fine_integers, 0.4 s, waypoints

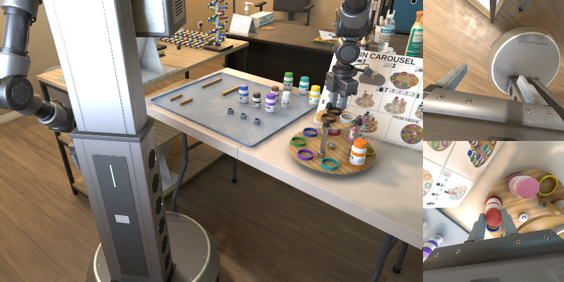R 200 -668 839, 1 0 -100, -88 -48 0, 33. L 95 248 584, 8 -3 -100, -13 -99 2, 110. Base. Camera -934 -457 1373, 84 17 -51, 18 -98 -3
20014,-66785,83852,-27054,15963,-123,3330,9516,24777,58386,31122,-1960,1304,11000,0,0,0

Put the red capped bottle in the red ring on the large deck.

20036,-66836,82951,-27059,15975,-130,4530,9500,24780,58386,31120,-1960,1303,11000,-1,0,-1
